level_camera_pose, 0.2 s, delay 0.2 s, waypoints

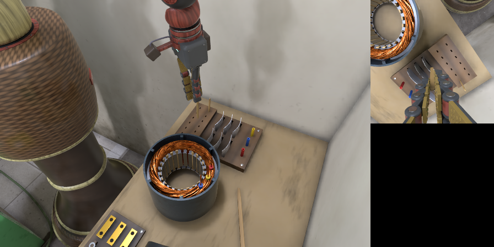R 7 444 482, 9 99 5, -42 -1 91, 6. Camera 684, -3 76 65, 100 4 0
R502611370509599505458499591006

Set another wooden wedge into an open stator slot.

R497604350504599509408500540000
